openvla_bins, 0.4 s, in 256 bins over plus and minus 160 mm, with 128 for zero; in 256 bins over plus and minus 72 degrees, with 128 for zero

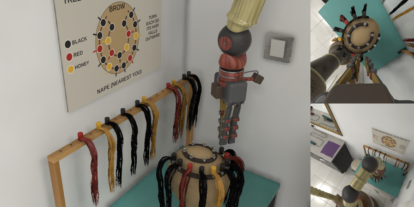R 197 90 1001, 0 89 45, -31 -43 85, 17. Base. Camera 1543, 0 -89 -45

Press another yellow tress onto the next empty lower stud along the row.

104 76 160 128 151 139 39 128 128 128
